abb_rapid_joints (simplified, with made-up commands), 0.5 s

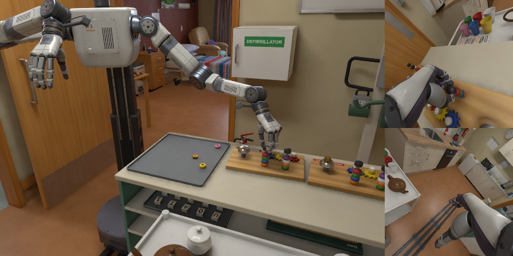R joints 88 13 -76 86 -128 90 -112, 625 21 448, 0 0 -100, 100 0 0, 96, tips 15 -12 123, 21 106 124, 4 106 125, -13 107 122, -28 104 102. L joints 5 44 32 56 44 -53 -19, 426 738 115, 0 0 -100, -87 -49 0, 19, tips 15 -31 124, 24 -65 125, 6 -65 125, -9 -41 58, -21 -39 53. Torso joints 913. Base. Camera 1474 485 640, -92 -5 -39, -4 100 -2
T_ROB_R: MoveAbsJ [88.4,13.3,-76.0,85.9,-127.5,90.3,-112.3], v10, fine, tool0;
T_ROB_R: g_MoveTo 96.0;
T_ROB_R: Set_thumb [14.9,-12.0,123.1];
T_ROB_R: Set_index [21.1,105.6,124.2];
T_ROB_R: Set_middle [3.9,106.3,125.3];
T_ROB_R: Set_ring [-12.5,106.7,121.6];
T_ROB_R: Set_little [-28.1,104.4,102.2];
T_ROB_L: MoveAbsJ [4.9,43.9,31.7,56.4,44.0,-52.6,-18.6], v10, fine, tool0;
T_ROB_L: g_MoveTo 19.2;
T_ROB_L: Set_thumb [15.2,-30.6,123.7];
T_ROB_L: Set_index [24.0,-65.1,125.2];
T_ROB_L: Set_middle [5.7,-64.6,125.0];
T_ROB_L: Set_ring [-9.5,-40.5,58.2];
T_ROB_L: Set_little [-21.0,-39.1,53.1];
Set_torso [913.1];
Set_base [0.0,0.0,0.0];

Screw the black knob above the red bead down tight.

T_ROB_R: MoveAbsJ [88.4,13.4,-76.0,86.0,-127.5,90.3,-112.3], v10, fine, tool0;
T_ROB_L: MoveAbsJ [14.9,50.1,28.0,37.4,65.1,-60.8,-61.5], v200, fine, tool0;
T_ROB_L: g_MoveTo 3.9;
T_ROB_L: Set_thumb [16.6,-45.9,119.0];
T_ROB_L: Set_index [22.8,-56.8,123.0];
T_ROB_L: Set_middle [5.8,-55.7,121.9];
T_ROB_L: Set_ring [-10.3,-42.4,56.1];
T_ROB_L: Set_little [-21.4,-41.1,50.6];
